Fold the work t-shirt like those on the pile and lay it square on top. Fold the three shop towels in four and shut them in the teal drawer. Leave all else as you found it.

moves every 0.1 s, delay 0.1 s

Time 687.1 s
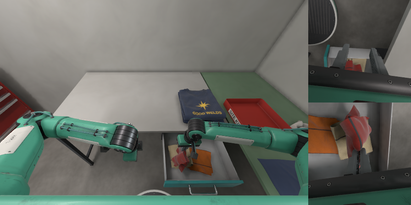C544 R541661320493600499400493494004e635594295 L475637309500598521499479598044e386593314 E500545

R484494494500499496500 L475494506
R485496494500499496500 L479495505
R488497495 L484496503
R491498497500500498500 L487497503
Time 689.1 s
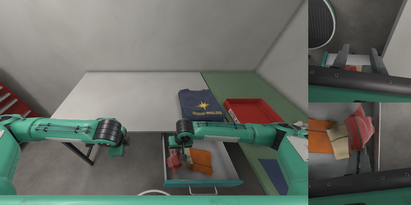C544 R533659317500600499400500493004e624597305 L463634312500598520499480598044e371586305 E500545

hold
hold
hold
hold
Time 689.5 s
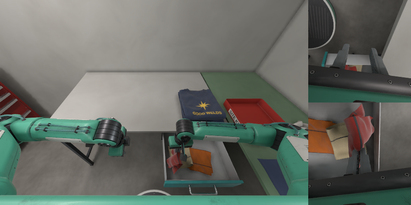C544 R533659317500600499400500493004e624597305 L463634312500598520499480598044e371586305 E500545

hold
hold
R500504499
R499509498501500501500
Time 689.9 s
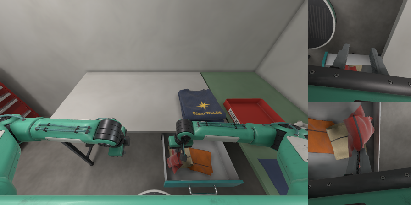C544 R533659317500600499400500493004e624597305 L463634312500598520499480598044e371586305 E500545

R499513498501499502500
R500516499500499503500
R501517504500500505500
R503516508500500506500
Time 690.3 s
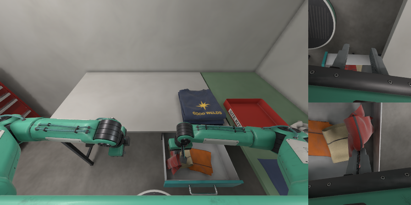C544 R532665317497600499400496492004e625600302 L463634312500598520499480598044e371586305 E500545

R506515512500500507500
R508512513500500507500
R511510512500500508500
R514509510499500508500e516493487
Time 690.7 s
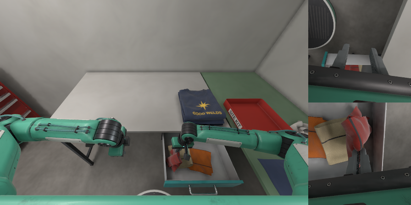C544 R535672322486599499401486492004e629601297 L463634312500598520499480598044e371586305 E500545

R516509508499500508500e517492486
R516509507500500508500
R517509506500500508500
R517509505500500508500
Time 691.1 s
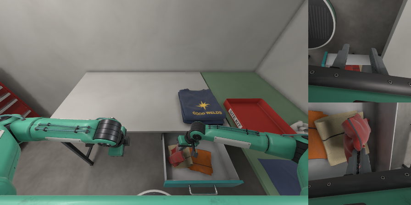C544 R542676326475597498404475492004e636598291 L463634312500598520499480598044e371586305 E500545

R517509503500500509500
R517510502499500509500
R516511502499500508500
R515512502500501508500
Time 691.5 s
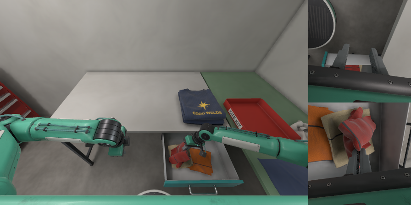C544 R549680328462593497408462492004e642596283 L463634312500598520499480598044e370586305 E500545

R514512501500501508500
R515512501500500508500
R513512500499500508500
R513511500499500508500
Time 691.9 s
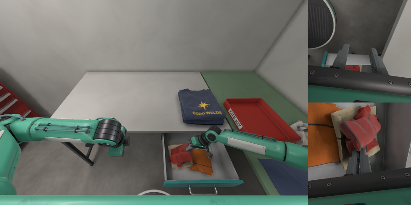C544 R556686329452587497413452493004e645596278 L463634312500598520499480598044e370586305 E500545

R511510500500500508500
R509508500500500507500
R507507499500500505495
R505505499500500504500
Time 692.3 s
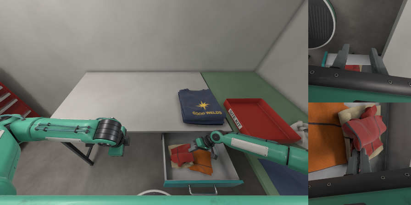C544 R560690329442582496419442493004e646597274 L463634312500598520499480598044e370586305 E500545

hold
R501500499
hold
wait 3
R498492498500500498500 L497500503502498499500
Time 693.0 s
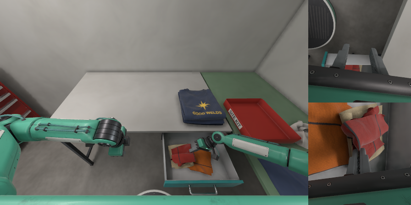C544 R562691329440580496420440493003e646598272 L463634312500598520499480598044e370586305 E500545

R496485497500500495500 L493501508503497497500
R493479496500500491500e502486510 L489502512504496495500
R491475496500500489500 L486503514505495494500
R488472495500500487500 L484503517506493493500
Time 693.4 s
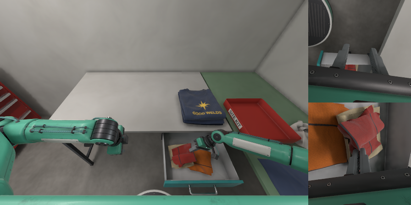C544 R560686328446584496416446494003e647594274 L460635315503597524495476597044e366586301 E500545

R486470493500500485500 L484503520507492491500
R483467494501501484500 L483503521507492491500
R481465494501501484500 L483503519508491491500
R480462494501501485500 L485502517508491490500
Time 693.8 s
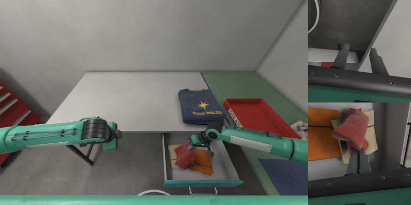C544 R554674326465594497407465494003e646590280 L454636324511593534481469593044e356584289 E500545

R479460494501501487500 L487502516508492490500
R478459496500501488500 L488502516508491490500
R477460498500501489500e474494538 L488501515508491491500
R474461502500501491500e472492539 L488501515508491491500
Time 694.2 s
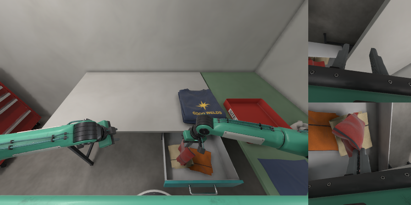C544 R545657324485599499401484495003e640589292 L448638332519586546464462585044e350582277 E500545

R472463505500501495500e471492536 L489501514508492490500
R470464507500500497500 L489501513508491490500
R469465508500500497500 L490501512508491490500
R468466510500501497500 L492500511508491490500
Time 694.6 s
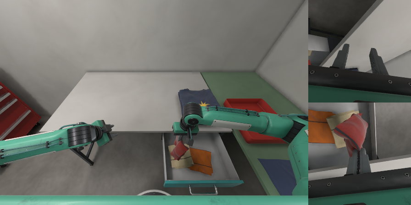C544 R534641326494600499400494496003e628585307 L443638338524577559448459575044e346581268 E500545

R467469512500501497500 L492500509508491490500e497499490
R465471513500501497500 L494500508508491491500e497501492
R464473515 L496499507508492491500e500506492
R464476517500500499500 L499499504507492490500
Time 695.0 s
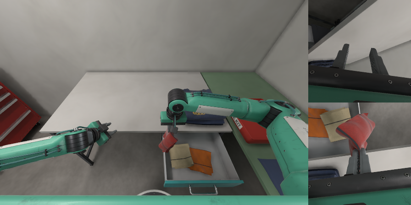C544 R519627332498600499400498497003e611581321 L440639343526566571432460562044e345582263 E500545

R464479519 L500498503508491490500
R463480523 L501498502508491490500
R465481525501501500500 L501498502508491491500
R466483527 L501497502508491491500
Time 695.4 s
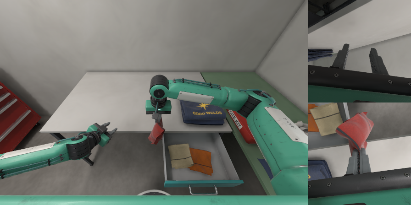C544 R503618341499600499400499498003e594576330 L439639345525553581420465548044e345586260 E500545

R467485528 L500498502507491491500
R467485530 L500498502507491490500
R467486531e461485508 L500498501508491490500
R467488531e460485506 L500497501508491491500
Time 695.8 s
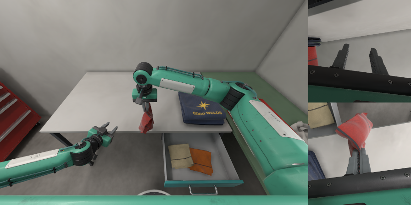C544 R488611353500600499400500498003e578572335 L439638346520541589410472533044e347593258 E500545

R466489531501501500500e457486504 L501497501508491491500
R466489531 L501497501508491490500e509518500
R467491531 L501498500508491491500
R468492531 L501498500508491491500
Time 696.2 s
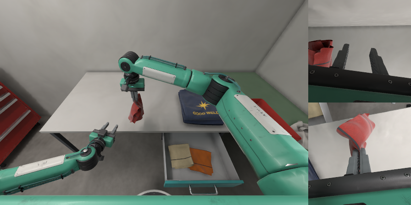C544 R473607367500600499400500499003e560565336 L439637347513527595403483518044e351600256 E500545

R470493529 L502498499507492491500
R474493526 L501497499506493493500
R479495523 L501497499505494494500
R484497519 L502498499504495495500
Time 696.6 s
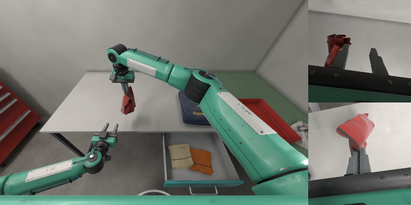C544 R460604379500600499400500499003e540560334 L439637347504516599400494505044e355608255 E500545

R488498514 L501498499503496496500
R494499507 L501499499502498498500
L501499499
hold
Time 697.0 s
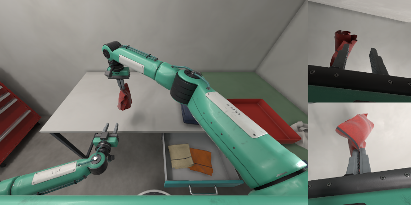C544 R454603386500600499400500499003e529557331 L439636347499511599400500499044e358612255 E500545

hold
hold
hold
R502498498
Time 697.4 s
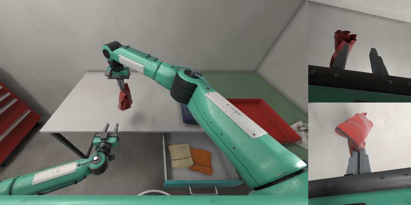C544 R454603386500600500400500499003e529557331 L439636347499511599400500499044e357612255 E500545

hold
hold
R502499499
hold
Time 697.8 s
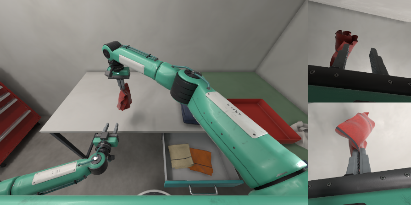C544 R454603386500600500400500499003e529557331 L439636347499511599400500499044e357612255 E500545

hold
hold
hold
hold
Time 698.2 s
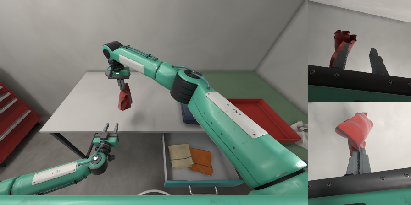C544 R454603386500600500400500499003e529557331 L439636347499511599400500499044e357612255 E500545

hold
hold
hold
hold
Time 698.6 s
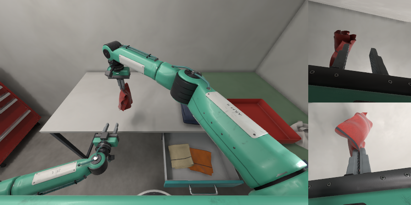C544 R454603386500600500400500499003e529557331 L439636347499511599400500499044e357612255 E500545

hold
hold
hold
R502496498500503500500 L500498499501501501500
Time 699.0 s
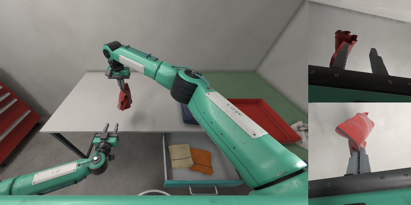C544 R454603386500600500400500499003e529557331 L439636347499511599400500499044e357612255 E500545

R503494497500506500500 L498497500503502501500
R504492495500510500500 L497496500504503501500
R505491495500513500500 L497495500504504502500
R506489495500515500500 L496493500505505503500
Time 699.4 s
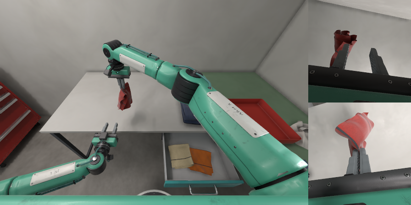C544 R455601385500600500400500508003e531557331 L438636347501508600400499501044e356611254 E500545

R506487494500516500500 L495492501507506503497
R506487493500517500500e506492502 L495491501507506502500
R506487493500518500500 L496490501507506502500
R506487494500518500500 L498490501507506503500
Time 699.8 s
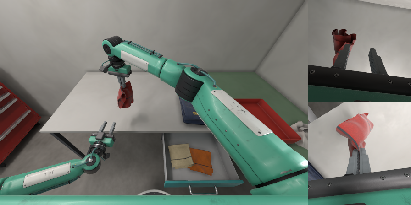C544 R457597383500600500405500531003e534555333 L436633348509499600401495509041e353605252 E500545

R507488494499517500500 L498490501507506503500
R506487494499517500500 L498489501506505503500
R506487494500518500500 L499489501506505503500
R506487494501518500500 L500489500507506503500
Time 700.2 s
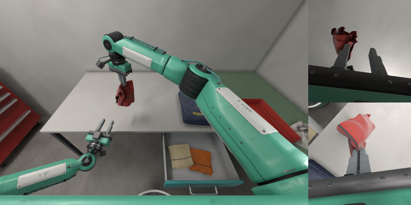C544 R459592381500600499416500554003e537554333 L435629349518490598402489517041e350601251 E500545

R507487494500517500500 L501489500507506502500
R507487494500517500500 L502488500506505502500
R506487494500518500500 L502488501506506503497
R506487493500518500500e505494500 L503487502507506503500
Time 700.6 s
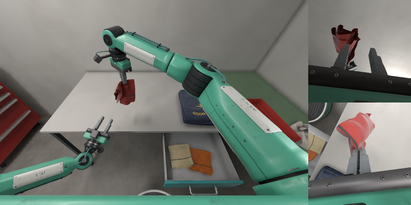C544 R461587379500600500433500574003e541552334 L435625349527482595404484524041e349598251 E500545

R506487494500517500500e505489500 L504486504507506503500e498495506
R506488494500517500500e505488500 L505485506507506503500e499495507
R506487494500518500500e505487500 L505485507507505503500e500496507
R507488494499518500500e504490500 L506486507506505502500
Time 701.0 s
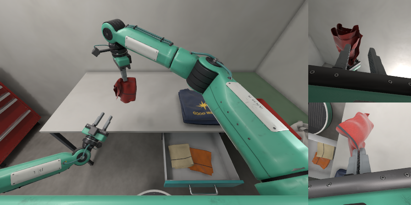C544 R463581377500600500455500589003e544548335 L436618351536474590408477530038e347595253 E500545

R507487494500517500500e504492500 L507484509506506502497
R506487494500517500500e504489499 L508483510507506503497
R506487493500518500500e504485499 L508483512507506503500
R506487494500518500500e504488499 L509482512506506503500
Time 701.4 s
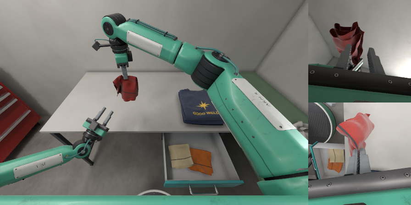C544 R465577375500600500479500598003e547543335 L438612356544467583411470535035e348594256 E500545

R506488494500517500500e504491499 L510482512506505503500
R506489494500515500500e505488498 L509483511506505502500
R505490495500514500500e504484497 L508485510505505502500
R504491496500511500500 L507488508504503502500
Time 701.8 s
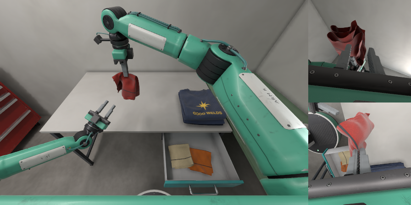C544 R467572373500600500504500600003e549538334 L442605361552461576416464539035e349594260 E500545

R503493496500508500500 L506491505503502501500
R503496497 L504495502
L502497500
hold
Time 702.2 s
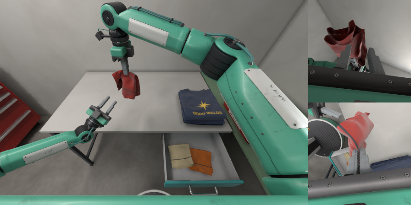C544 R468569372500600500516500599003e551535334 L444602364556459572418461541035e350595263 E500545

R501499498500501500500
hold
R501499499
hold
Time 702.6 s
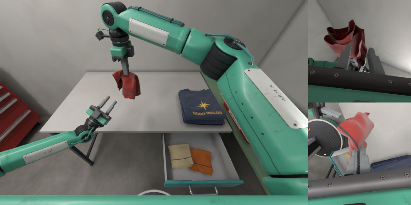C544 R468569372500600500517500599003e551535334 L444602364555459573418461541035e350595263 E500545

hold
hold
hold
hold
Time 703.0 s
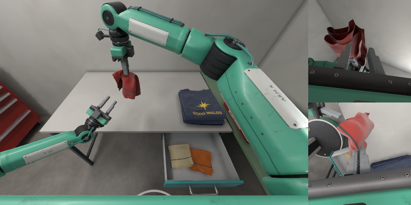C544 R468569372500600500517500599003e551535334 L444602364555459573418461541035e350595263 E500545

hold
hold
hold
hold
hold
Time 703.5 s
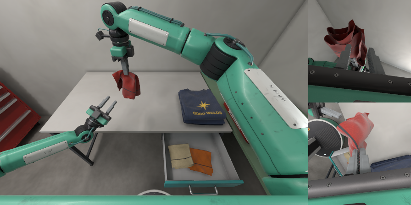C544 R468569372500600500517500599003e551535334 L444602364555459573418461541035e350595263 E500545

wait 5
L503496501500500500496
L505494504500500500493
L507492506
L507491507
L507491506
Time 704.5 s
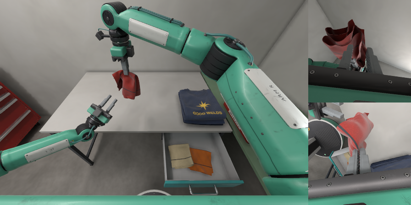C544 R468569372500600500517500599003e551535334 L445600366555459573418461541028e351595265 E500545

L506493505
L504496503
L502498500500500501497
L501499499500500501497
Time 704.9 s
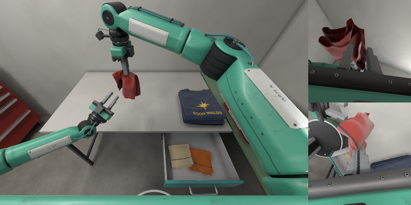C544 R468569372500600500517500599003e551535334 L447597368555459573418461541028e352596267 E500545

hold
hold
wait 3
L502498498
hold
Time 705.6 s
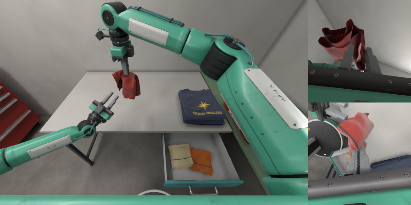C544 R468569372500600500517500599003e551535334 L447597369556460573418460541025e352596267 E500545

hold
hold
L503498504
L506497508
L508496512
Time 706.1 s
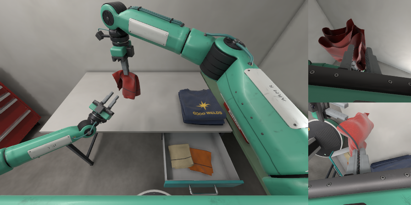C544 R468569372500600500517500599003e551535334 L448597369556460573418460541025e352597267 E500545

L510494513
L510493513
L510493511
L508494508
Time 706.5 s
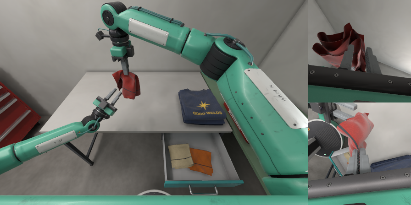C544 R468569372500600500517500599003e551535333 L451596375556460573418460541025e355599272 E500545

L506495504
L503497501
hold
hold
